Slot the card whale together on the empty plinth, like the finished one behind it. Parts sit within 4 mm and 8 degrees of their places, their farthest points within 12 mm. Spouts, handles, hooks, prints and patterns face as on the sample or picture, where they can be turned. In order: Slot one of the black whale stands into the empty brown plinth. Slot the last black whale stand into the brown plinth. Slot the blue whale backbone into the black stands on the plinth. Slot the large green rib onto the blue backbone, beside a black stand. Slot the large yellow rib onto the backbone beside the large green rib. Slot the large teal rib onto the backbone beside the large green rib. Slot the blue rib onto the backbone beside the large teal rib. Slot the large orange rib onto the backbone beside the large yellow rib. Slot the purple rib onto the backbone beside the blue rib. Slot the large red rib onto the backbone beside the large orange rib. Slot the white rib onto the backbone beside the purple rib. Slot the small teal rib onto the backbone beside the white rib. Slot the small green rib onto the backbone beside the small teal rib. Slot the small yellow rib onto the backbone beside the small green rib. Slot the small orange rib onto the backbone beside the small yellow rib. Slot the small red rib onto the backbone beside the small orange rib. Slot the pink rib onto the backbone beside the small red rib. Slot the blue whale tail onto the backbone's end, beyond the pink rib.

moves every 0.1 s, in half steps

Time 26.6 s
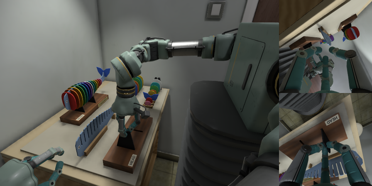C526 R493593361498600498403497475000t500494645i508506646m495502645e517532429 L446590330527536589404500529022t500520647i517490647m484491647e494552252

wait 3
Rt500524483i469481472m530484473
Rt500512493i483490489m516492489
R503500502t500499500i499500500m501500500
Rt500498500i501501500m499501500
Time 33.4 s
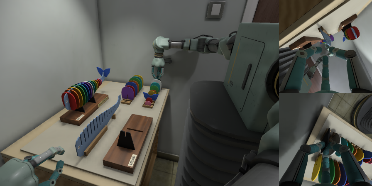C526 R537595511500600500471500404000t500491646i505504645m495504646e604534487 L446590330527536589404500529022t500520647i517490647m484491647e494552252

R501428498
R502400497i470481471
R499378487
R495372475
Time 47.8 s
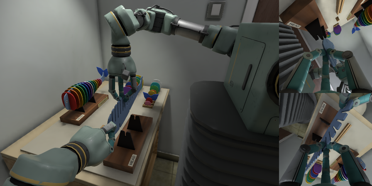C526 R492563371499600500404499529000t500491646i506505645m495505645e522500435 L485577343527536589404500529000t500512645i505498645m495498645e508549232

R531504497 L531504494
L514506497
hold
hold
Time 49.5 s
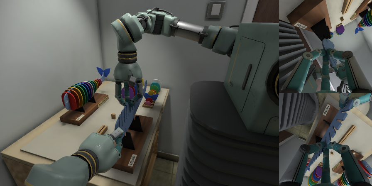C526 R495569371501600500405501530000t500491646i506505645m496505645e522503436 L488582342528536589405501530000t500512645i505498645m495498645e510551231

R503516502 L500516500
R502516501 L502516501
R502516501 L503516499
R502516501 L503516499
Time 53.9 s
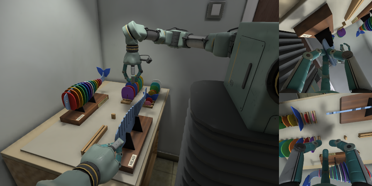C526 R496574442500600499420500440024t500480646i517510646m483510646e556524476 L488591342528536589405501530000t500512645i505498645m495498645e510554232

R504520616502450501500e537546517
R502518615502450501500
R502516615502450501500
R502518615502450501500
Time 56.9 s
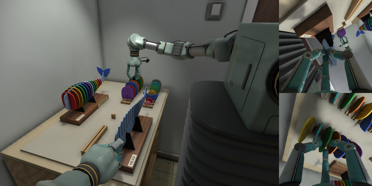C526 R496590497500600500471500404021t500481646i516509646m484509647e564541477 L488591342528536589405501530000t500511645i505498645m495498645e510554232

Rt500504500i497498500m504498500
Rt500504500i496498500m504498500
Rt500504500i496498500m504498500
Rt500504500i496498500m504497500
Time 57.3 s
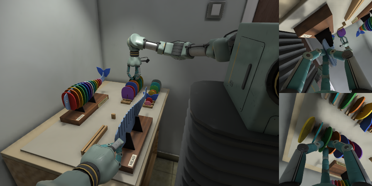C526 R496590497500600500471500404011t500487646i512507646m489507647e564541477 L488591342528536589405501530000t500511645i505498645m495498645e510554232

Rt500504500i496497500m504497500
Rt500504500i496497500m504497500
Rt500499500i496497500m500500499
Ri495497500
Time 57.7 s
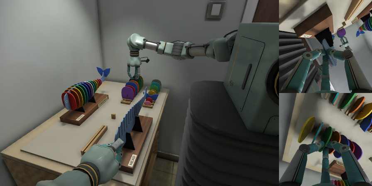C526 R496590496500600500471500404006t500487647i508505647m491506647e564541477 L488591342528536589405501530000t500511645i505498645m495498645e510554232

Ri495496499m499500499
Rt500511496i490493493m512493494
Rt500519490i481488484m522487486
Rt500525485i475485476m528484478
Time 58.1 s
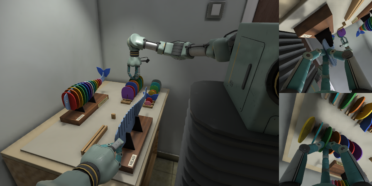C526 R496590497500600500471500404000t500489646i505504646m494504645e564541477 L488591342528536589405501530000t500511645i505498645m495498645e510554232

R502494497t500523486
R502480497i475485478m525485479
R503460499
R503432499
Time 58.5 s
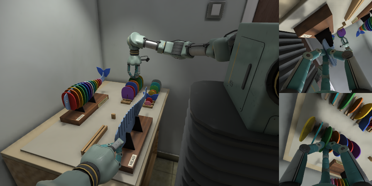C526 R496589496500600500471500404000t500490646i505504645m495504645e564540478 L488591342528536589405501530000t500511645i505498645m495498645e510554232

R502406497
R501384491
R502372479
R500376457
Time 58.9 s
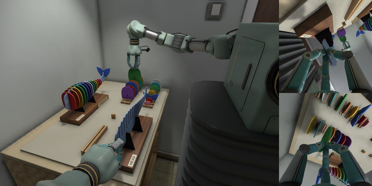C526 R496570495500600500471500404000t500490646i505504645m495504645e563531479 L488591342528536589405501530000t500511645i505498645m495498645e510554232

R502388429
R501414399
R501438380
R501460366
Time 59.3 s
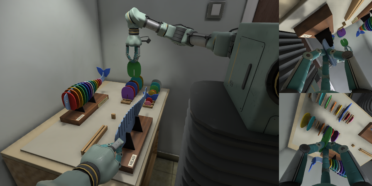C526 R496557480500600501471500404000t500490646i505504645m495504645e563521479 L488591342528536589405501530000t500512645i505498645m495498645e510554232

R500472360
R500478357e474480485
R500482357e461480479
R500482357e455482474
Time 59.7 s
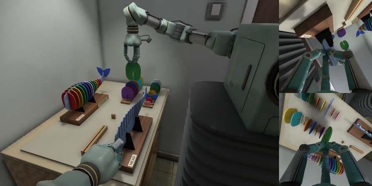C526 R495553457500600501471500404000t500490646i505504645m495504645e560516478 L488591342528536589405501530000t500512645i505498645m495498645e510555232

R501482359
R502482357
R502482357
R500482357
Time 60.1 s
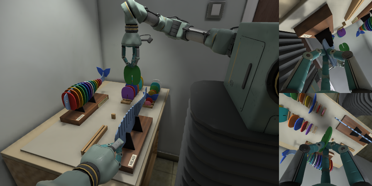C526 R495551434500600500471500404000t500490646i505504645m495504645e553512473 L488591342528536589405501530000t500512645i505498645m495498645e510554232

R500482357
R500482357e430474439
R501482359
R501482359
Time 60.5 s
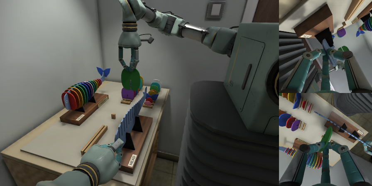C526 R494549412500600500471500404000t500490646i505504645m495504645e542506464 L488591342528536589405501530000t500512645i505498645m495498645e510554232

R501482359
R501482359
R501482359e432476404
R500482360
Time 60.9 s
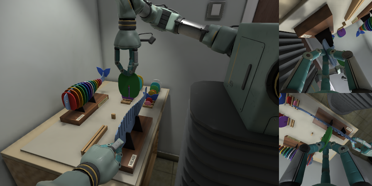C526 R494546389500600501471501404000t500490646i505504645m495504645e531500450 L488591342528536589405501530000t500512645i505498645m495498645e510555232

R502484361
R501486373
R502488386
R502496415
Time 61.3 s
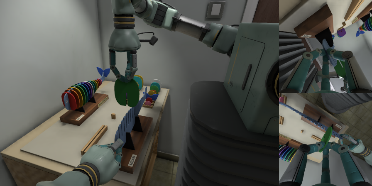C526 R493544368500600501471501404000t500490646i505504645m495504645e522496433 L488591341528536589405501530000t500512645i505498645m495498645e510555232

R503504439
R502510468
R503510485
hold
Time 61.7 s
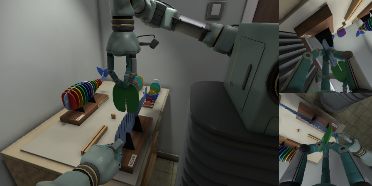C526 R493546362500600500471500404000t500490646i505504645m495504645e520496427 L488591342528536589405501530000t500512645i505498645m495498645e510555232

Re494518498
R503500502
hold
hold
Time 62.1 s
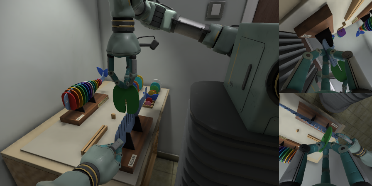C526 R493546362500600500471500404000t500490646i505504645m495504645e519497427 L488591342528536589405501530000t500511645i505498645m495498645e510555232

hold
hold
hold
R502498504
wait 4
R503500499502502501500
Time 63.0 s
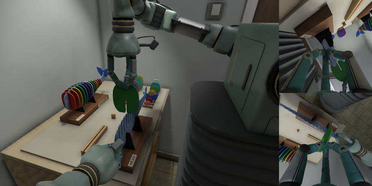C526 R493546362500600500471500404000t500490646i505504645m495504645e519498427 L488591342528536589405501530000t500512645i505498645m495498645e510555232

R501504498503502499500
R501514498
R502526501
R503540502
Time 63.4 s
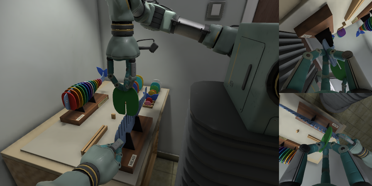C526 R493549362500600501470502405000t500490646i505504645m495504645e519498426 L488591341528536589405501530000t500512645i505498645m495498645e510555232

R503550502
R503554502
R504560501
R503558499
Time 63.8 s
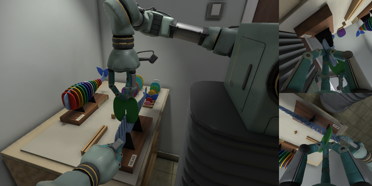C526 R493558362500600501470501405000t500490646i505504645m495504645e517505427 L488591342528536589405501530000t500512645i505498645m495498645e510555232

R502552501
R503546502
R503542502
R503540502
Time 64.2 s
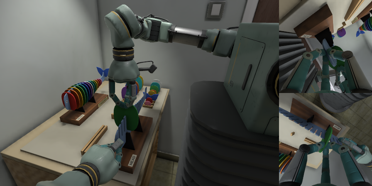C526 R493564362500600501470501405000t500490646i505504645m495504645e517510427 L488591342528536589405501530000t500512645i505498645m495498645e510555232

R503542502
R503538502e495542497
R503536502
R503524502
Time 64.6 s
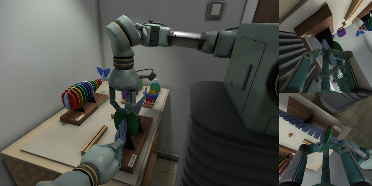C526 R493571362500600501470501405000t500490646i505504645m495504645e516516427 L488591342528536589405501530000t500512645i505498645m495498645e510555232

hold
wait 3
Rt500511494i487492490m513492491
Rt500499500i499500500m501500500
R503498502t500498500i501501500m499501500
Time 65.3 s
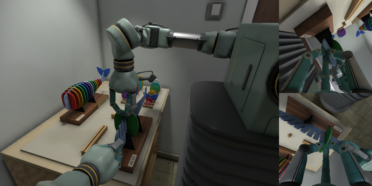C526 R493572362500600501470501405002t500489646i506505646m494506645e516517428 L488591342528536589405501530000t500512645i505498645m495498645e510555232

R503496502t500497500i502501500m498501500
R502486501t500497500i502501499m497501499
R501476498t500492500i509504499m493503500
R498470492499500502500t500494500i511504500m490503501
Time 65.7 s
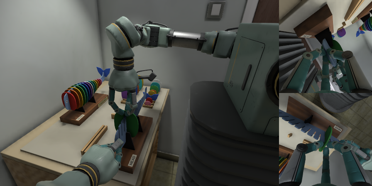C526 R493570362500600501470501405013t500483646i511508645m489508645e516516427 L488591342528536589405501530000t500512645i505498645m495498645e510555232

R497470486
R498478482497498501500i504502501m495502501
R498488482i501500501
R499502487
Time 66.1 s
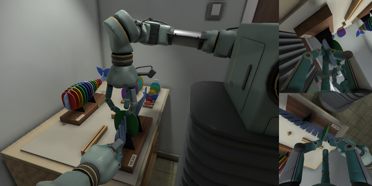C526 R492567359500600500471500404024t500481646i518510647m483510646e515513425 L488591342528536589405501530000t500512645i505498645m495498645e510555232

R500514493
R501524498
R503526499
R503526499t500499501
